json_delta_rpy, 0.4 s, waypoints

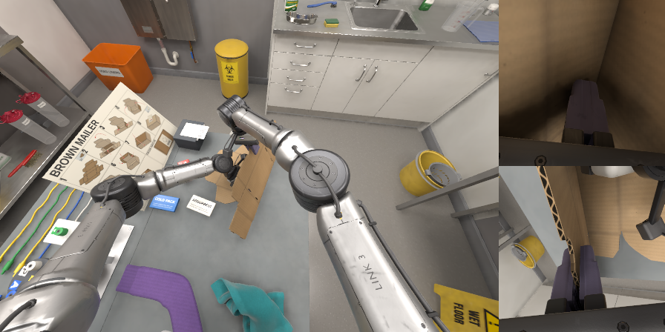R 592 73 162, -8 -42 -91, 14 89 -42, 3. L 498 56 17, -16 -75 -64, -13 -63 77, 0. Base. Camera 225 14 694, 48 10 -87, 21 -98 0

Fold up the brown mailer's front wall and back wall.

{"right": {"position": {"x": -7.4, "y": -52.9, "z": 12.0}, "rotation": {"roll": 11.2, "pitch": -2.4, "yaw": -0.4}, "grip": 0.02}, "left": {"position": {"x": -3.6, "y": -0.6, "z": -5.9}, "rotation": {"roll": 0.5, "pitch": 0.3, "yaw": -0.3}, "grip": 0.01}, "base": {"forward": 0.0, "left": 0.2, "turn_left": 0.0}}
